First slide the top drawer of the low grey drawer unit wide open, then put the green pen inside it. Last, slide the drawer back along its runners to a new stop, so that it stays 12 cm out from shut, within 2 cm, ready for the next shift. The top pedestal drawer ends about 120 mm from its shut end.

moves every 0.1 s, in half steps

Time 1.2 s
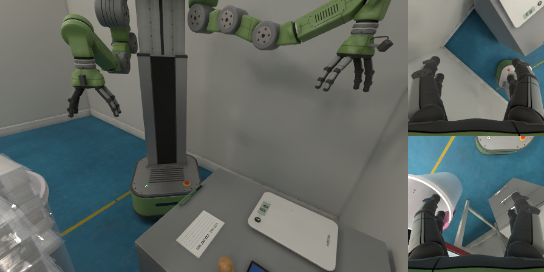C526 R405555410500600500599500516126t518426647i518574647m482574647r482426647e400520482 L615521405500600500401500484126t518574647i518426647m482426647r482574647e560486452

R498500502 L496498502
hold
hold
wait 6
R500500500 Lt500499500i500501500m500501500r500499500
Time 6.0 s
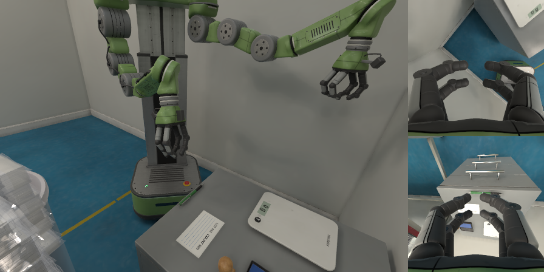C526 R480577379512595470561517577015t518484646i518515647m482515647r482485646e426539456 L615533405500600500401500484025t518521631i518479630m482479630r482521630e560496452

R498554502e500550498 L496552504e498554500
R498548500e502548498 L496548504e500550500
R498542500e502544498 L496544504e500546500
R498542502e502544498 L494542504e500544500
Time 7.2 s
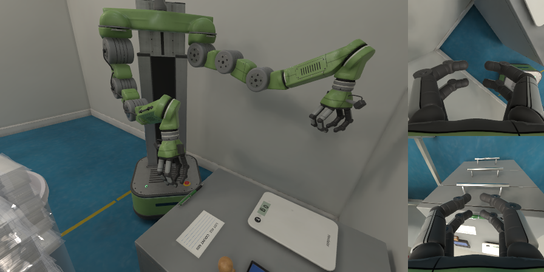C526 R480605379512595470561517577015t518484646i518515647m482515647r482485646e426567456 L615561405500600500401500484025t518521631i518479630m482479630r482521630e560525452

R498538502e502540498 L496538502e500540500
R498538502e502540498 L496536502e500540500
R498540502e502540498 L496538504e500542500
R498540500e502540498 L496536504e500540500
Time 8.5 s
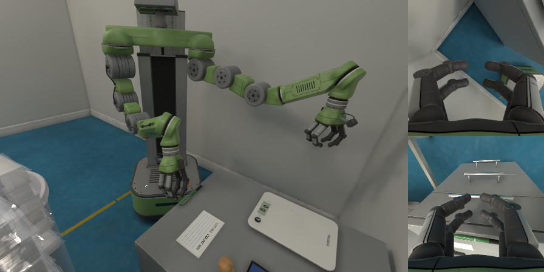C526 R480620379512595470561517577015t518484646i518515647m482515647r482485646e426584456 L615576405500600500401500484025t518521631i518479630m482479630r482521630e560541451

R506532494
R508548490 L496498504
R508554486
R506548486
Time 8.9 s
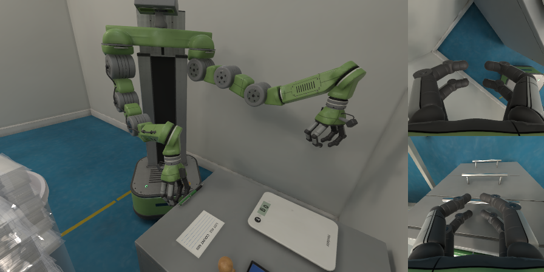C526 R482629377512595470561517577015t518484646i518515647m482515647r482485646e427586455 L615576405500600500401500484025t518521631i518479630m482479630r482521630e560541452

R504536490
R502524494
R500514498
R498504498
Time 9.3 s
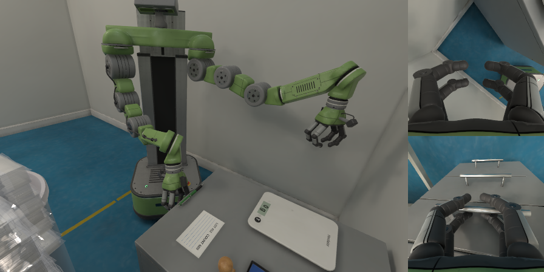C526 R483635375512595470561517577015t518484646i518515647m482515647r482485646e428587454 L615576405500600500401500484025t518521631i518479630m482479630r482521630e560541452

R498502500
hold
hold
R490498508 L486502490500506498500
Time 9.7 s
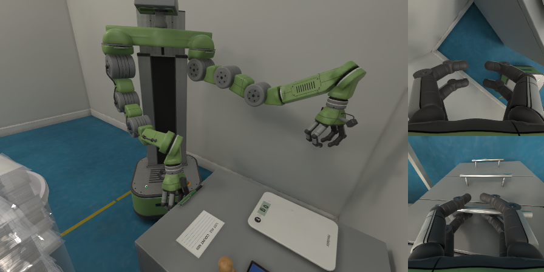C526 R482635375512595470561517577015t518484646i518515647m482515647r482485646e428587454 L615576405500600500401500484025t518521631i518479630m482479630r482521630e560541452

R478498516498502502500 L472506474498510498500
R462498528498502504500 L460512456496514498500
R446500541498502504500 L451518446496518496500
R429502553496500506500 L437518437496520494500
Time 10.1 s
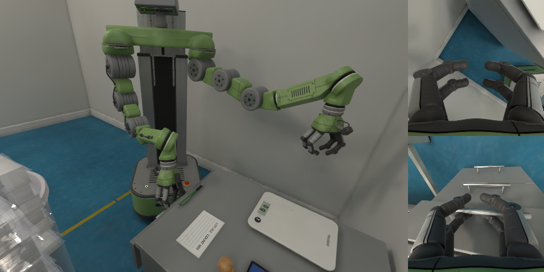C526 R474635381509594468562520576015t518484646i518515647m482516647r482485647e423590459 L607580394502600498400502496025t518521631i518479630m482479630r482521630e556544447

R417502559494500508500 L429520433494522494500
R411502565496502510500r500499500 L423522433492522494500
R407502567496502510500 L421522437492522494500
R405504567496502512500 L419522439492520494500
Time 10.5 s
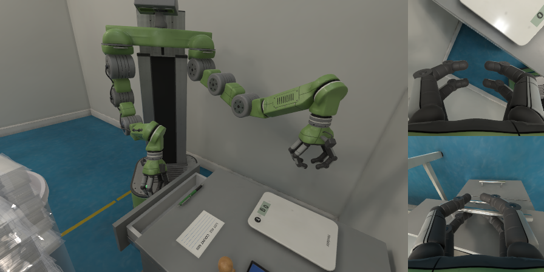C526 R456635394504593464561526574015t518484646i518515647m482516647r482485647e411595474 L591585379505600493401506512025t518521631i518479630m482479630r482521630e547551441

R405504569494502512500 L415520443490520494500
R405504569494502512500 L411518449490520494500
R405506569496502512500 L410516455490520494500
R403506567496502512500 L406516461490520494500
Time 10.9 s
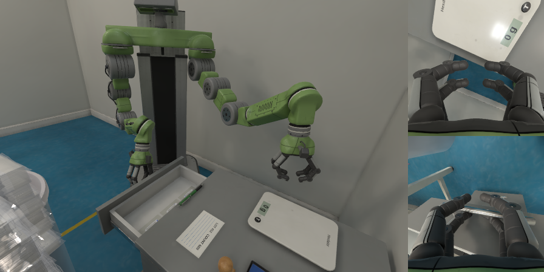C526 R436635407496592460560534572015t518484646i518515647m482516647r482485646e398596492 L573589367508599485404512525025t518521631i518479630m482479630r482521630e536559438

R403506567494502512500m500499499 L404516467490518496500
R405504569494502512500e447478597 L402514475492518496500
R405504569494502512500e453476596 L400512483492518496500
R405504569494502512500m500499500 L398510491492518498500
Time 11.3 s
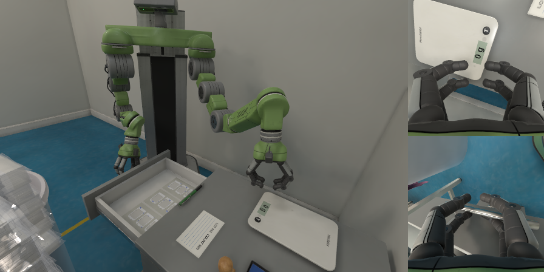C526 R416635420489589456559541570015t518484646i518515647m482515646r482485646e387593512 L552592361509597478409517537025t518521631i518479630m482479630r482521630e524568438

R407506567496502512500 L396512497494516500500
R415504563496502510500m500499501e487496594 L398508503496516500500e472522504
R425504555496502508500e503502586 L398510509496516500500e452534514
R440502541496502508500m500500501e513490568 L400510513496516500500
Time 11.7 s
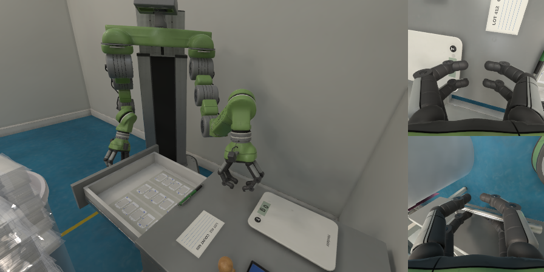C526 R401635431484587454558546568015t518484646i518515647m482515647r482484646e384590531 L533594361507596473413519546025t518521631i518479630m482479630r482521630e513577440

R454502532e517486552 L404510515500514502500
R470502522498500504500e514490536 L420506515502512502500
R480502514498500504500 L436504515504510502500
R486502510m500501500 L444506515506508502500
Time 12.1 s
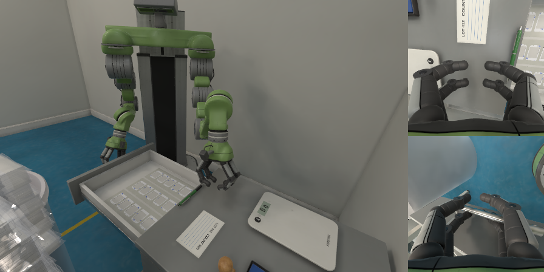C526 R394635436481586452557549566015t518484646i518515647m482515647r482484646e387587540 L514596364503596474418518555025t518521631i518479630m482479630r482521630e505581442

L448508517510506502500
L448508523514506502500
R498500502 L452504524516506502500
L456502522520504502500
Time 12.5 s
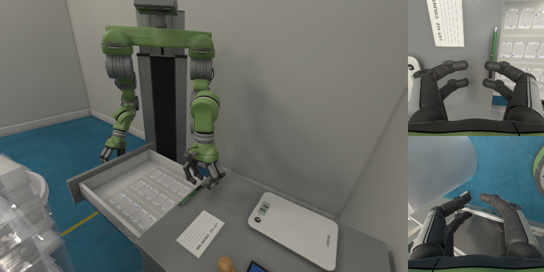C526 R393635436481586453556549566015t518484646i518515647m482515647r482484646e387587541 L503598369501599485420510560025t518521631i518479630m482479630r482521630e500576445

L466502520522502502500
Rm500501500 L474500520520500502500
L482500518516498502500
Rm500502500r500500501 L488498514510496500500
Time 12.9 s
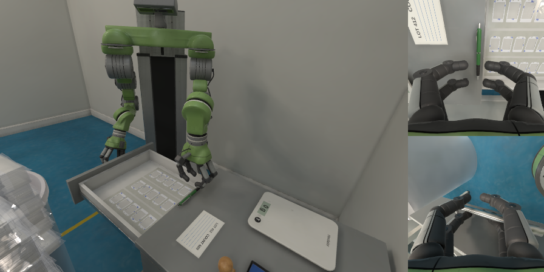C526 R393635436481586453556549566015t518484646i518515647m482515647r482484646e387587541 L498599373500600497420502560025t518521631i518479630m482479630r482521630e498566445

L494498508506498500500
Rm500502500
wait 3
Rr500500499
hold
L500496500
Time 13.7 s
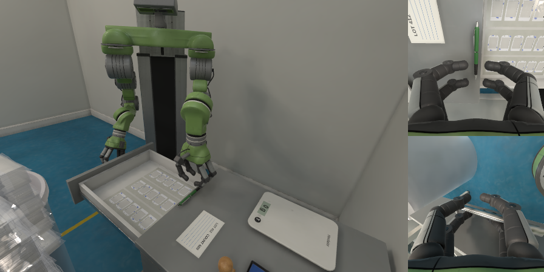C526 R393635436481586453556549566015t518484646i518515647m482515646r482485647e387587541 L497599374500600500420500559025t518521631i518479630m482479630r482521630e497564445

hold
hold
hold
L500514502t500498500i500501500m500501500r500499500
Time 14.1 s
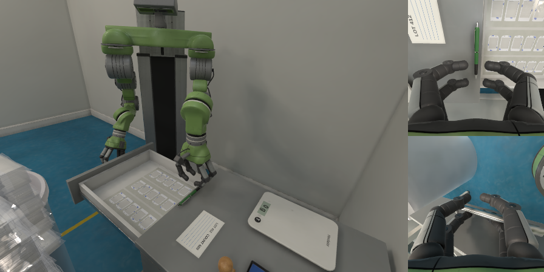C526 R393635436481586453556549566015t518484646i518515647m482515646r482485646e388587541 L497599373500600500420500559025t518521631i518479630m482479630r482521630e497564445

L500530502t500496499i500504499m500504499r500496499
Rm500502501 L502546502t500498500i500501500m500501500r500499500
L502550502t500501500
L502546502t500501501
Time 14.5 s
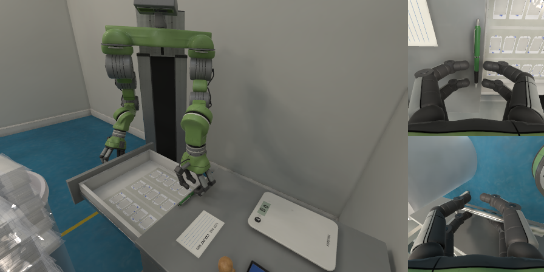C526 R393635436481586453556549566015t518484646i518515647m482516647r482485646e388587541 L498609374500600500420500559022t518519630i518481630m482481630r482519630e497571446

L500534502
L500522502
Rr500500501 L500514502
hold
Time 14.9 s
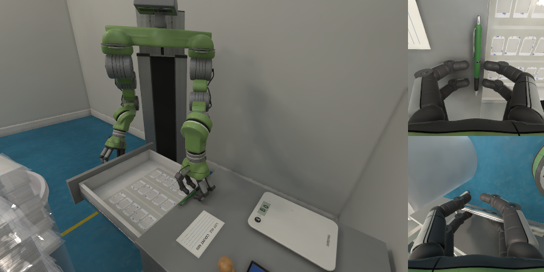C526 R393635436481586453556549566015t518484646i518515647m482516647r482484647e388587541 L498613374500600500420500559022t518519631i518481630m482481630r482519630e497576446

Rm500501500
hold
hold
Rr500499500
hold
Rr500499499 L500500502t500501499
hold
Rm500501500 Lt500501500
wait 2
Lt500495500i500504500m500504500r500496500
L500500500
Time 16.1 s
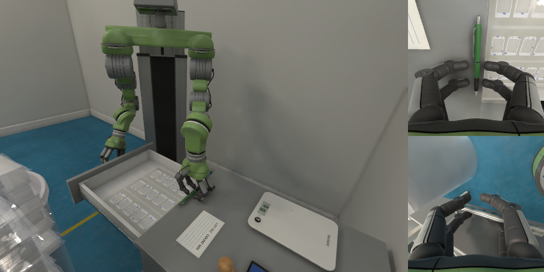C526 R393635436481586453556549566015t518484646i518515647m482515647r482484646e388587541 L498614374500600500420500559019t518518630i518482630m482482630r482518630e497576446

Li500504500m500505500r500495500
Rm500502500r500500501 L500502502t500497500i500504500m500504500r500496500
Li500504501m500504501r500496501
L502502502t500497501i500504501m500504501r500496501
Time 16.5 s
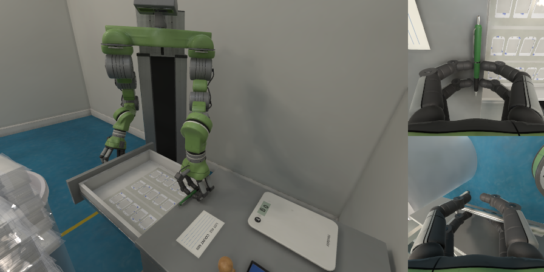C526 R393635436481586453557549566015t518484646i518515647m482515646r482484647e388587541 L498614374500600500420500559011t518514630i518487630m482487630r482513630e497576446

Lt500497500i500504500m500505500r500496500
Lt500496500i500505500m500505500r500495500
L500504502t500499500i500502500m500501500r500499500
Lt500500499i500503498m500503498r500497498
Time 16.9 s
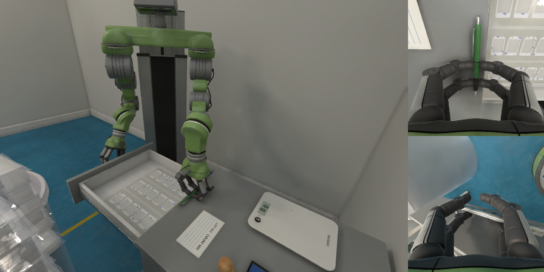C526 R393635436481586452557549566015t518484646i518515647m482515646r482484647e387587541 L498613373500600500420500559006t518512631i518489631m482489631r482511631e497576446

Lt500498497i500506496m500506496r500494496
Rm500502501 Lt500497498
Li500505498
L500500502i500504498m500505498r500495498
Rr500500499 L500494502
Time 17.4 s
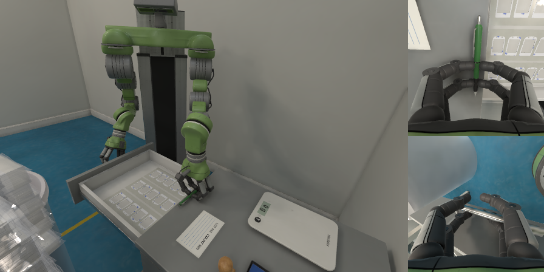C526 R393635436481586453556549566015t518484646i518515647m482516647r482484647e388587541 L498614373500600500420500559005t518511630i518490630m482490630r482511630e497576446

L500484502t500498499
L500472502
L500466502
Rm500501500 L498458502
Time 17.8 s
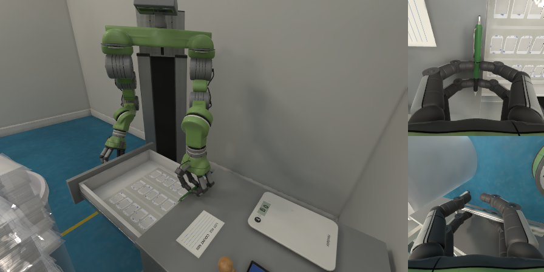C526 R393635436481586453556549566015t518484646i518515647m482516647r482484646e388587541 L498608374500600500420500559005t518512630i518490630m482490630r482511630e497573446

L498450500
L500450500
Rr500500501 L500458502
L500476502
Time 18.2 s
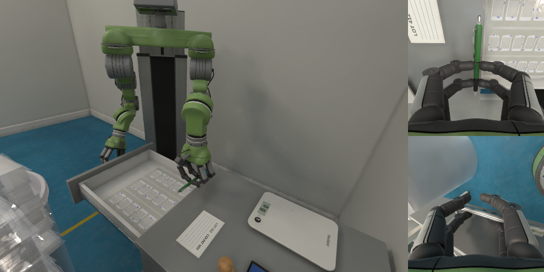C526 R393635436481586453556549566015t518484646i518515647m482516647r482484646e388587541 L498599374500600500420500559005t518512630i518490630m482490630r482511630e497565445

Rm500501500
hold
hold
L492500506500510500500
L484502512500520500500
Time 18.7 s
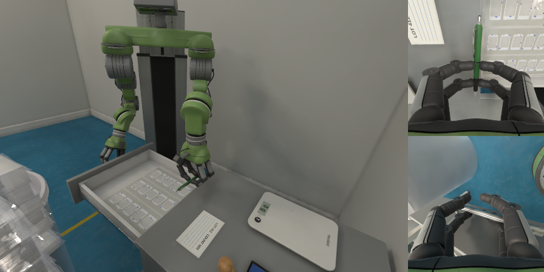C526 R393635436481586453556549566015t518484646i518515647m482515646r482484647e387587541 L497599374500600500423500563005t518512630i518490630m482490630r482511630e497564445

L474506518500532500500
L466508522500542500500
Re500502502 L460512526500548500500e484500528
L458512526500552500500e484496530
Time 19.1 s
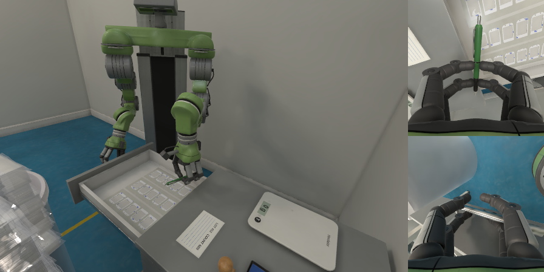C526 R393635436481586452556549566015t518484646i518515647m482516646r482485647e387587541 L489601379500600500446500584005t518512630i518490630m482490630r482511630e494565450

Rr500500499e500496502 L456512528500554500500e484492530
Re500500502 L458510528500552500500e484494528
Rm500501501 L458512528502552500500
L458512526502554500500
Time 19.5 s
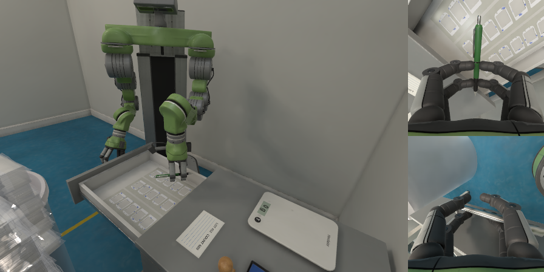C526 R393635436481586452556549566015t518484646i518515647m482516647r482485646e387587541 L481604384501600500478500598005t518512630i518490630m482490630r482511630e491564456

L458512528500554502500
L458510528500552502500
Rr500500501 L456510528500552500500
L456512526500552500500
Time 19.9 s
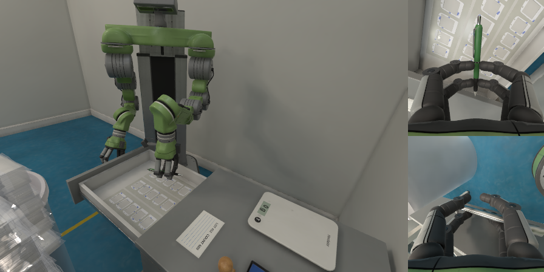C526 R393635436481586453556549566015t518484646i518515647m482516647r482484646e387587541 L472606389500600500518500598005t518512630i518490630m482490630r482511630e488566461

L458512528500552500500
Rm500500499 L458510528500554500500
L458510528500554500500
Re500502502 L458512528502552500500e488494520
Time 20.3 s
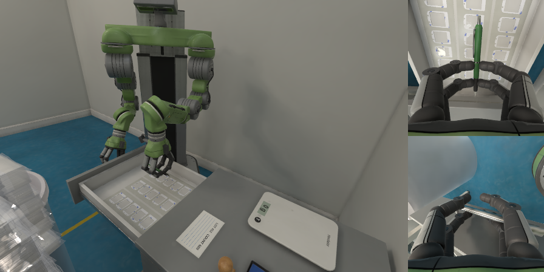C526 R393635436481586452556549566015t518484646i518515647m482515646r482485647e387587541 L462609396500600500559500581005t518512630i518490630m482490630r482511630e485567466

L458512528502552500500
L458510526500552502500
L456512526500552502500
L458512528500554500500
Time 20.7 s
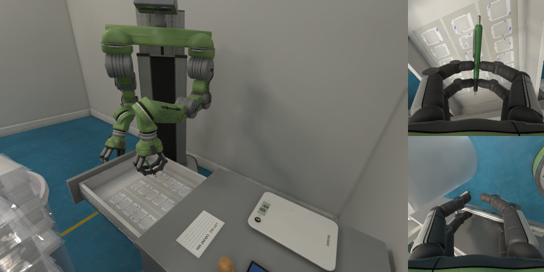C526 R393635436481586452556549566015t518484646i518515647m482515646r482485647e387587541 L452612401500600500585500552005t518512630i518490630m482490630r482511630e482566470

Rr500500499 L458512528500554500500
Rm500501501 L458510526500552500500
L458512528500552500500
L458512528500552502500
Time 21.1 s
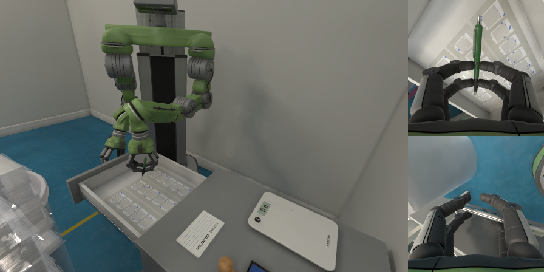C526 R393635436481586453556549566015t518484646i518515647m482516647r482485646e387587541 L443615407500600500599500515005t518512630i518490630m482490630r482511630e480567473

Rm500501500 L458512528500552502500
Rm500501500 L458510526500554500500
L458512526500554500500
Rr500500501 L460514526500552500500e486512508
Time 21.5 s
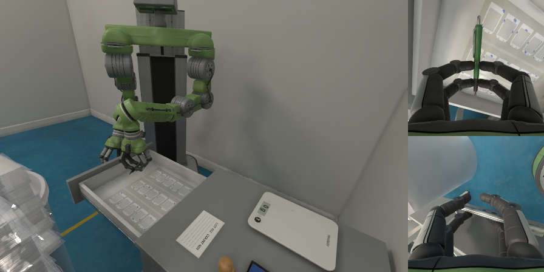C526 R393635436481586453556549566015t518484646i518515647m482515647r482484646e387587541 L435617411500600500598500480005t518512630i518490630m482490630r482511630e477567475

Re498496500 L466518524500552500500
L470522520500550500500
L470536520500540502500i500503499r500494497
L470556520500528502500
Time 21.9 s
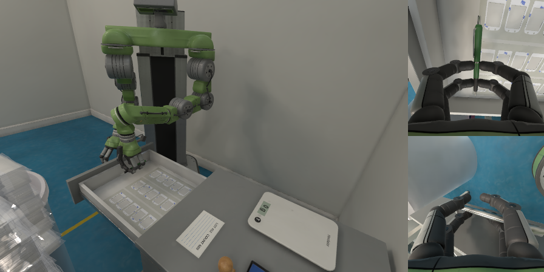C526 R393635436481586452556549566015t518484646i518515647m482516647r482485647e387588541 L427625417500600500583500445005t518512630i518490630m482490630r482510630e475570476

L480568512
L492568504500504500500
L500556502i500504498
L502542502
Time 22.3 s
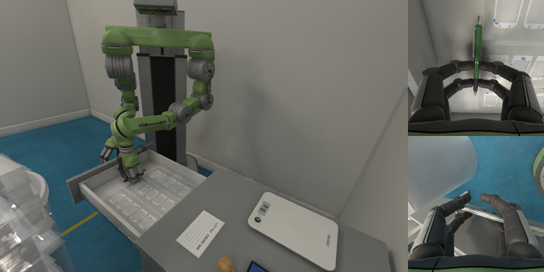C526 R393635436481586452556549566015t518484646i518515647m482516647r482485647e387588541 L425638418501600501581500442005t518512630i518490630m482490630r482510630e474576477

L500526500
L502516500
Rr500500499
hold
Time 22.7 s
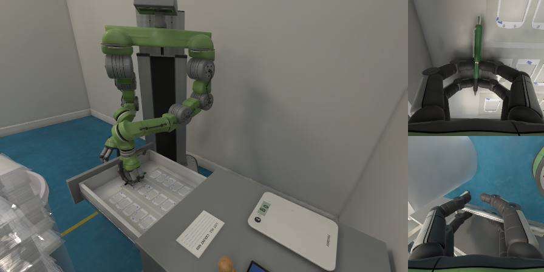C526 R393635436481586452556549566015t518484646i518515647m482516647r482485646e387588541 L425641418500600500581500442005t518512630i518490630m482490630r482510630e474578477

L500500500
hold
Li500503499m500504498r500496498
L500498500t500499500i500501500m500501500r500499500
L500496500t500501500i500499500m500499500r500501500
Rr500500501 Lt500502500i500499500m500499500r500501500
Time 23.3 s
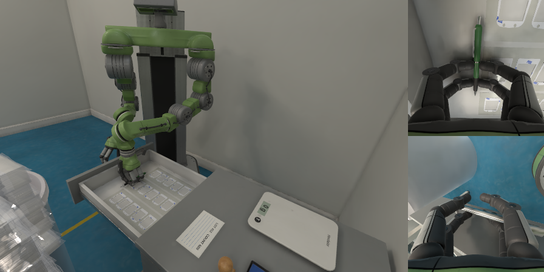C526 R393635436481586453556549566015t518484646i518515647m482516647r482485646e387588541 L425641417500600500581500442007t518512630i518489631m482489631r482511630e474578477

L500492502t500502500i500498500m500498500r500502500
L502482502t500503500i500497500m500498500r500502500
L502466502t500506500i500493500m500494500r500506500
L500446500t500507500i500492500m500492500r500508500
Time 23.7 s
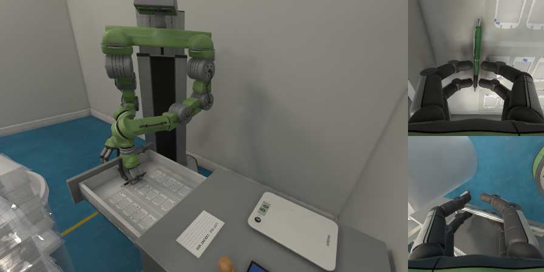C526 R393635436481586452556549566015t518484646i518515647m482516647r482485647e387588541 L425637418500600500581500442014t518516630i518486630m482486630r482514630e474577477

L500426500i500493500m500493500
Re500502502 L500410502e496452496
R502502500e498496498 L500402502e498468498
R510502494 L502398500m500499500
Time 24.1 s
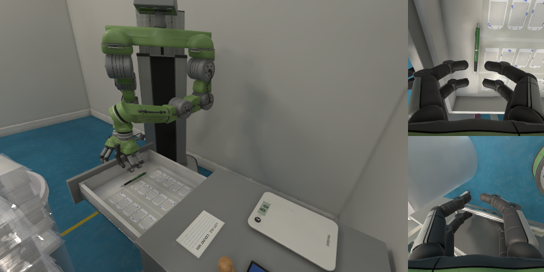C526 R393635436481586452556549566015t518484646i518515647m482516647r482485647e387587541 L425619418500600500581500442025t518521630i518479631m482480631r482520630e473570476

R522500486502500498500 L508400494t500500501
R540498472502498496500m500499500 L530416478
R556498459502498494500m500499500 L552436461e510470476
R571498447504500492500 L570460449
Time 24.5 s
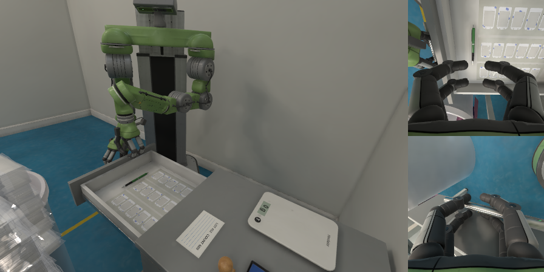C526 R400636431484587453557547568015t519484646i518515647m482516647r482484647e383592531 L431601414500600500581500442026t518521631i518479631m482479631r482521630e474561473

R583496439506500492500 L579476441
R589496435506498492500i500501500 L583482441
R589494437506498490500 L583482441
R587494437506498490500 L581482441
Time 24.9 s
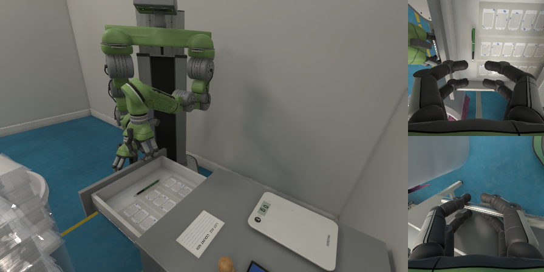C526 R418636419489590457558541570016t519484646i518516647m482515647r482484647e388601510 L448597401500600501581501442026t518521631i518479631m482479631r482521630e479557467

R589494437506498490500t500501501 L581482441
R589494437504498490500 L581482443
R589494439504498488500 L581484443
R587494439506500488500 L581482443
